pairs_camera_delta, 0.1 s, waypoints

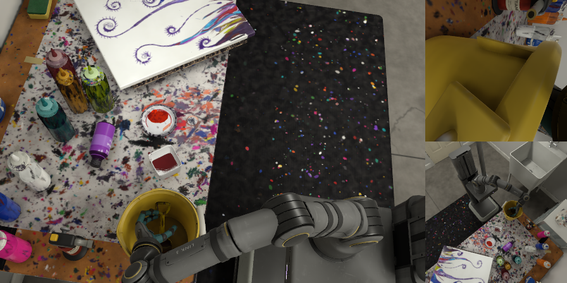R -123 204 977, 56 -23 80, -79 -42 44, 50, tips 12 8 104, 18 71 105, 4 70 105. Camera 1116, 6 -41 -91

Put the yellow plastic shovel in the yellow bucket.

position x=+2 y=-10 z=-21 grip=+1 thumb thumb_x=+0 thumb_y=-1 thumb_z=+0 index index_x=+0 index_y=+0 index_z=+0 middle middle_x=+0 middle_y=+0 middle_z=+0
